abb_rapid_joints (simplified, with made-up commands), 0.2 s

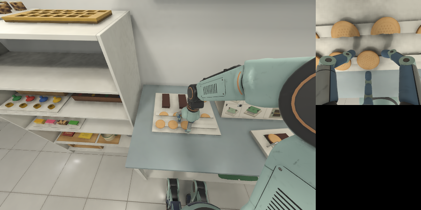R joints -10 10 116 -3 42 134, 388 73 851, -1 0 -100, -52 -85 0, 70, tips 0 -43 147, 37 21 147, -37 21 147. Torso joints 154. Base. Camera 59 216 1400, 64 5 -76, 8 -100 0
MoveAbsJ [-10.3,10.5,116.4,-2.7,42.3,133.7], v10, fine, tool0;
g_MoveTo 70.2;
Set_thumb [0.0,-43.3,146.6];
Set_index [37.3,21.4,146.7];
Set_middle [-37.3,21.4,146.8];
Set_torso [153.8];
Set_base [0.0,0.0,0.0];

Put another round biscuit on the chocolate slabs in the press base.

MoveAbsJ [-10.3,10.9,116.6,-2.7,41.6,133.9], v30, fine, tool0;
g_MoveTo 70.7;
Set_thumb [0.0,-43.0,146.7];
Set_index [37.3,21.4,146.8];
Set_middle [-37.6,21.4,146.8];
Set_base [-0.1,-0.1,0.0];
